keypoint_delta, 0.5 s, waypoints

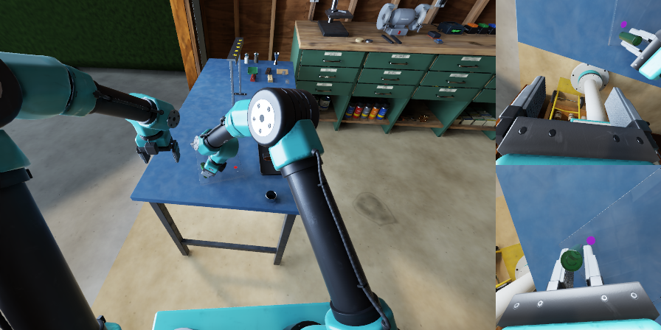R -173 679 588, -48 87 11, 21 0 98, 19. L -298 518 514, 0 100 0, 100 0 4, 94. Camera 740, 0 74 68, 100 0 0

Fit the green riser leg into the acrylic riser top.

R500512500504500519496500481 L500500500
